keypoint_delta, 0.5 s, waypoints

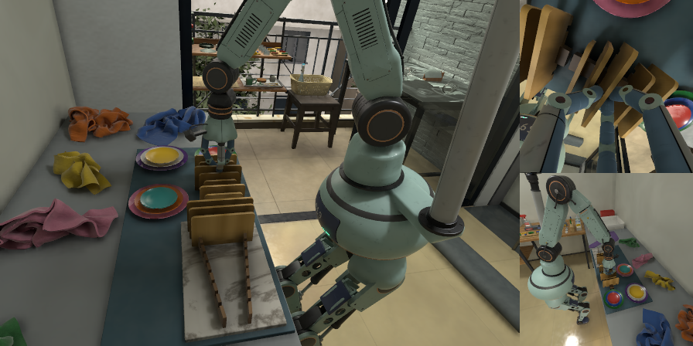R -72 459 755, 0 100 1, -22 -1 98, 6, tips 0 -13 147, 10 6 146, -6 5 147. Base. Camera 548, 5 53 85, 100 -9 0

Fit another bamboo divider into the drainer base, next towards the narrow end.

R500472500499500504501500495t500518491i481489487m518488486 B500500500
